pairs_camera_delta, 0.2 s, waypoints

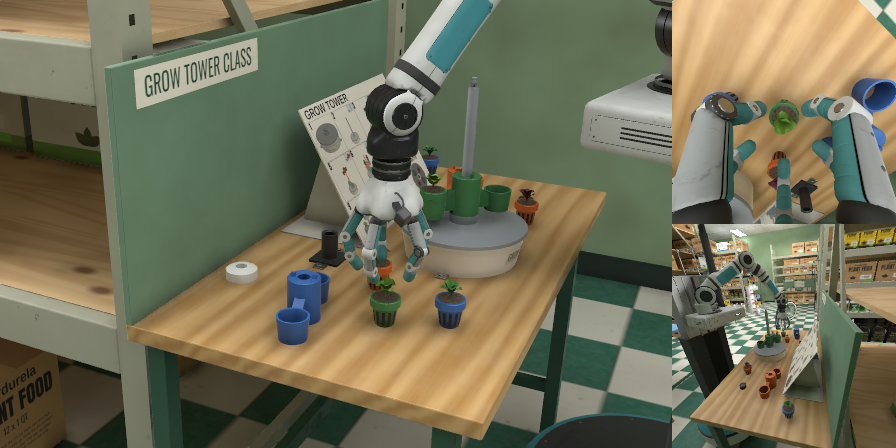R 82 64 1329, -2 93 37, -69 -28 67, 75, tips 0 -46 146, 43 -14 147, 27 37 147, -27 36 147, -44 -14 146. Base. Camera 655, 2 -93 -37

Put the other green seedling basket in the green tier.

position x=+0 y=+1 z=+1 grip=+1 thumb thumb_x=+0 thumb_y=+0 thumb_z=+0 index index_x=-1 index_y=+0 index_z=+0 middle middle_x=+0 middle_y=-1 middle_z=+0 ring ring_x=+0 ring_y=+0 ring_z=+0 little little_x=+0 little_y=+0 little_z=+0 | base forward=+0 left=+0 turn_left=+0.0
